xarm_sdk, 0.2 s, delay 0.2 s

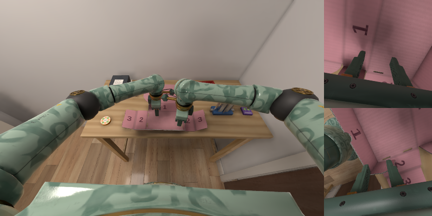R 422 -77 918, 0 -1 -100, 99 -16 1, 36. L 524 45 859, 0 0 -100, -100 -2 0, 54. Base. Head 2 53. Camera 126 3 1409, 60 2 -80, 4 -100 0
right.set_servo_cartesian([421.5, -76.7, 918.0, 179.7, 0.3, 80.8])
right.set_gripper_position(282)
left.set_servo_cartesian([524.4, 45.5, 858.6, -179.8, -0.2, -88.8])
left.set_gripper_position(420)
base.move(0.0, 0.0, 0.0)
head.move(2.0, 53.0)

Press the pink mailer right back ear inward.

right.set_servo_cartesian([465.5, -90.5, 918.3, 179.8, 0.4, 47.8])
left.set_servo_cartesian([523.7, 58.2, 910.2, -180.8, 0.4, -71.1])
left.set_gripper_position(281)
base.move(-0.1, 0.0, 0.0)
